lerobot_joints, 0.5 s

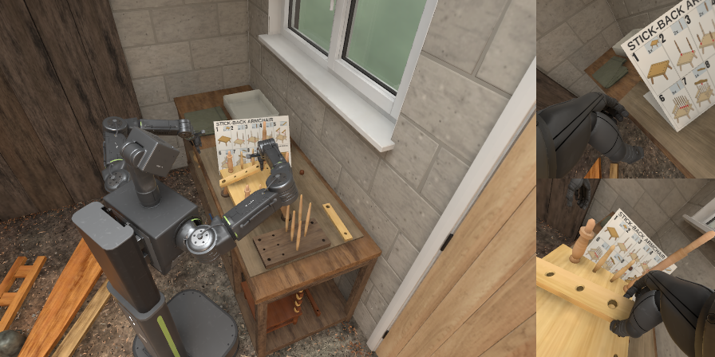R joints 105 20 -110 77 101 -42 11, 619 1 269, 0 0 -100, 70 71 0, 23, tips 12 14 105, 13 62 105, 5 37 55, -8 34 49, -18 34 44. L joints 112 63 -123 98 66 -61 92, 575 374 217, 6 -20 -98, -71 -70 10, 52, tips 13 -7 104, 17 -72 105, 3 -72 105, -10 -72 102, -23 -74 92. Torso joints 684. Base. Camera -284 -703 1243, 59 43 -68, 60 -80 2
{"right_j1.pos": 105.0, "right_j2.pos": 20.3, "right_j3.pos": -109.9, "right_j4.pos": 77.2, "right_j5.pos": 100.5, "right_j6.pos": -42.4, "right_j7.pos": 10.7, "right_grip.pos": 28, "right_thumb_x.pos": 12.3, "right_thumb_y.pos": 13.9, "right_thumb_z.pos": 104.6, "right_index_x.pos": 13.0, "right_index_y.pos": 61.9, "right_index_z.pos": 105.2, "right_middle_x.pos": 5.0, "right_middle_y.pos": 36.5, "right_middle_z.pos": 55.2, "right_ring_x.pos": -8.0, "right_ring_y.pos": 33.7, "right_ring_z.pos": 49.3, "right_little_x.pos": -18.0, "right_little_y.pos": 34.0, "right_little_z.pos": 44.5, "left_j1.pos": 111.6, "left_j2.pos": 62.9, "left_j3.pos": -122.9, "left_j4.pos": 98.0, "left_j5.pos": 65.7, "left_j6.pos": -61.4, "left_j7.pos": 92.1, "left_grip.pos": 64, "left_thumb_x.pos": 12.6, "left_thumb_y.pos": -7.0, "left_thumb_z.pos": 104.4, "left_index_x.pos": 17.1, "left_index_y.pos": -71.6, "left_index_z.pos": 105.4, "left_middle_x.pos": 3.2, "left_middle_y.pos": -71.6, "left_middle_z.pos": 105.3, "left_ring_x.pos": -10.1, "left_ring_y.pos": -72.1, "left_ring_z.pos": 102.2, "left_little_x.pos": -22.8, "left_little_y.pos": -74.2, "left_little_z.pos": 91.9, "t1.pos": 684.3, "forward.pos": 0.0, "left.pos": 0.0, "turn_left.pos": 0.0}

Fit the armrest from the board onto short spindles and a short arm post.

{"right_j1.pos": 107.1, "right_j2.pos": 20.5, "right_j3.pos": -103.0, "right_j4.pos": 67.9, "right_j5.pos": 107.3, "right_j6.pos": -52.5, "right_j7.pos": 0.1, "right_grip.pos": 10, "right_thumb_x.pos": 12.8, "right_thumb_y.pos": 23.7, "right_thumb_z.pos": 103.3, "right_index_x.pos": 13.8, "right_index_y.pos": 52.5, "right_index_z.pos": 103.4, "right_middle_x.pos": 5.0, "right_middle_y.pos": 37.5, "right_middle_z.pos": 53.2, "right_ring_x.pos": -8.0, "right_ring_y.pos": 34.7, "right_ring_z.pos": 47.3, "right_little_x.pos": -18.0, "right_little_y.pos": 35.1, "right_little_z.pos": 42.5, "left_j1.pos": 111.6, "left_j2.pos": 62.9, "left_j3.pos": -122.9, "left_j4.pos": 98.0, "left_j5.pos": 65.7, "left_j6.pos": -61.3, "left_j7.pos": 92.1, "left_grip.pos": 65, "left_thumb_x.pos": 12.6, "left_thumb_y.pos": -6.8, "left_thumb_z.pos": 104.4, "left_index_x.pos": 17.1, "left_index_y.pos": -71.8, "left_index_z.pos": 105.4, "left_middle_x.pos": 3.3, "left_middle_y.pos": -72.0, "left_middle_z.pos": 105.3, "left_ring_x.pos": -10.1, "left_ring_y.pos": -72.3, "left_ring_z.pos": 102.2, "left_little_x.pos": -22.8, "left_little_y.pos": -74.2, "left_little_z.pos": 91.9, "t1.pos": 684.4, "forward.pos": 0.0, "left.pos": -0.3, "turn_left.pos": 0.0}
